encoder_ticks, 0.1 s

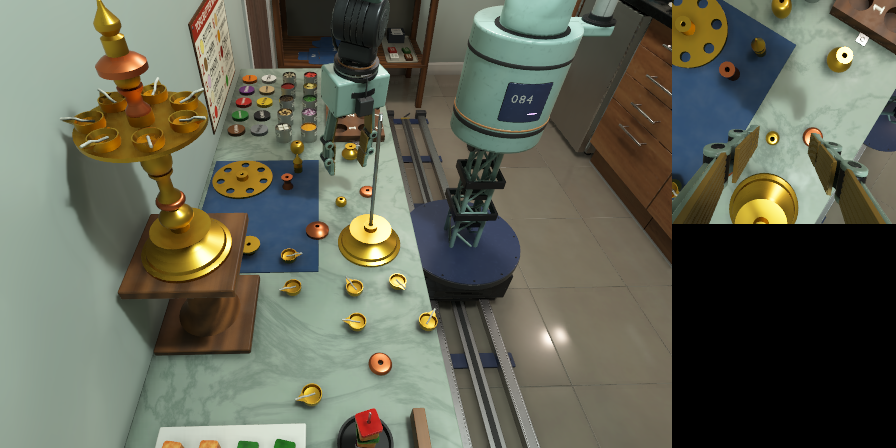R joints 53 46 125 -31 13 -46, 366 -513 127, -11 -5 -99, -39 92 0, 74. Torso joints 274. Camera 1197 -565 726, -71 2 -70, 3 100 1
2654,2573,3465,1696,2191,1524,74,274

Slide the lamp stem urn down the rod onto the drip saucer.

2638,2584,3472,1513,2248,1753,74,274
